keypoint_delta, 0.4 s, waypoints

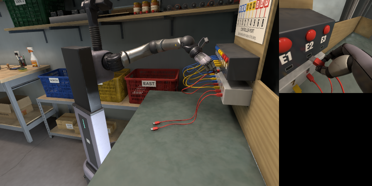R 353 232 766, 58 81 -3, -1 -2 -100, 4, tips 15 28 105, 13 51 105, 6 38 53, -8 36 47. Base. Camera 521, -3 39 92, 100 7 0

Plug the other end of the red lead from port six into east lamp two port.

R506499498499501493500500502t500512496i502488496r500500500 B500500500
